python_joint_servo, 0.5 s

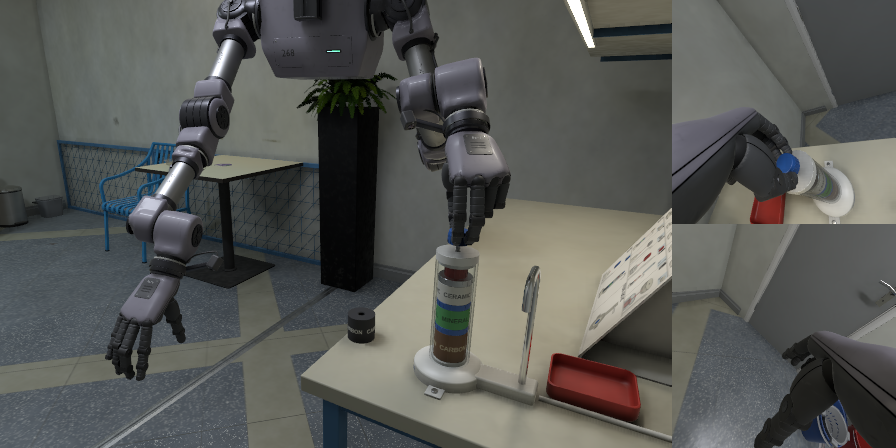R joints 39 -6 19 164 22 -165, 617 -82 786, 0 0 -100, 100 0 0, 96, tips 15 -12 123, 26 105 124, 5 106 125, -16 106 122, -40 102 103. L joints 16 20 100 8 -81 20, 552 410 1046, 0 0 -100, -95 -31 0, 22, tips 15 -28 124, 22 -64 125, 5 -64 125, -11 -40 60, -27 -38 54. Torso joints 601. Base. Camera 1162 443 1226, -91 -32 -28, -33 94 0
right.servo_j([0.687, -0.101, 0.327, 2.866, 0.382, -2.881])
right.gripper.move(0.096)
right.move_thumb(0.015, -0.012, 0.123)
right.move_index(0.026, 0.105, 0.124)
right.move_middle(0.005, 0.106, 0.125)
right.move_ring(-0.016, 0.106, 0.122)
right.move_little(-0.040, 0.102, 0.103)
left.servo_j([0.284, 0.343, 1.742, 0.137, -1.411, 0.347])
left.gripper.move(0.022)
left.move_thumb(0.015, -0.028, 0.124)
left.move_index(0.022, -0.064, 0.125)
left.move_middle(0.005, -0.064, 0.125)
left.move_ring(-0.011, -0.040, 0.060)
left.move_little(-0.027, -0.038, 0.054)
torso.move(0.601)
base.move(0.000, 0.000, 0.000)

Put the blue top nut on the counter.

right.servo_j([0.693, -0.102, 0.316, 2.862, 0.377, -2.876])
left.servo_j([0.295, 0.353, 1.758, 0.148, -1.437, 0.348])
left.gripper.move(0.007)
left.move_thumb(0.016, -0.043, 0.120)
left.move_index(0.021, -0.055, 0.122)
left.move_middle(0.005, -0.057, 0.122)
left.move_ring(-0.011, -0.041, 0.057)
left.move_little(-0.027, -0.039, 0.052)
